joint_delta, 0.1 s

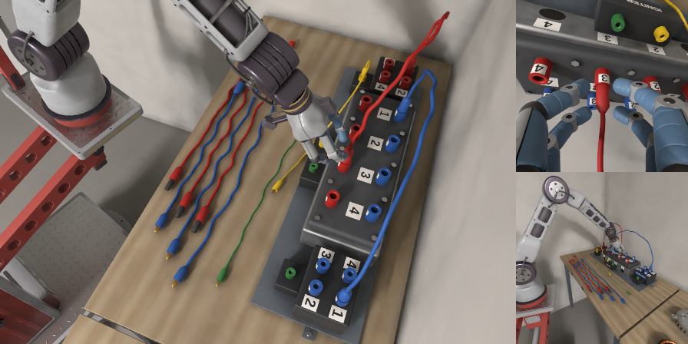R joints 76 25 103 29 22 -134, 502 -639 176, 30 -46 -83, 83 55 0, 24, tips 18 -20 147, 18 20 146, -18 21 147, -18 -21 147. Torso joints 361. Base. Camera 30 -827 852, 41 34 -85, 64 -77 1

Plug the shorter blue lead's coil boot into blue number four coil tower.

R504474520411527542499t500500500i500500500m500499500r500500500 B500500500
